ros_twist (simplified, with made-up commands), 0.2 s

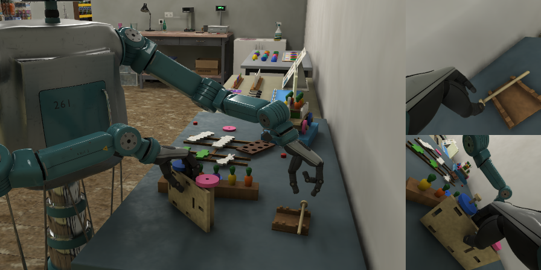R 424 119 947, 23 27 -94, 16 94 31, 19, tips 15 29 125, 24 63 125, 7 63 125. L 642 356 913, 9 -19 -98, -91 -41 0, 17, tips 15 -24 124, 15 -69 125, 6 -43 75. Base. Camera 1097 -558 1403, -64 70 -32, 74 67 0

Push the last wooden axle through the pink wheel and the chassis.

right_twist: {linear: {x: 0.000, y: 0.000, z: 0.000}, angular: {x: 0.00, y: 0.00, z: 0.00}}
right_gripper: {position: 0.019}
right_thumb: {thumb_x: 0.000, thumb_y: 0.000, thumb_z: 0.000}
right_index: {index_x: 0.000, index_y: 0.000, index_z: 0.000}
right_middle: {middle_x: 0.000, middle_y: 0.000, middle_z: 0.000}
left_twist: {linear: {x: 0.000, y: -0.001, z: -0.070}, angular: {x: 0.00, y: 0.00, z: 0.00}}
left_gripper: {position: 0.017}
left_thumb: {thumb_x: 0.000, thumb_y: 0.000, thumb_z: 0.000}
left_index: {index_x: 0.000, index_y: 0.000, index_z: 0.000}
left_middle: {middle_x: 0.000, middle_y: 0.000, middle_z: 0.000}
cmd_vel: {linear: {x: 0.000, y: 0.000}, angular: {z: 0.00}}
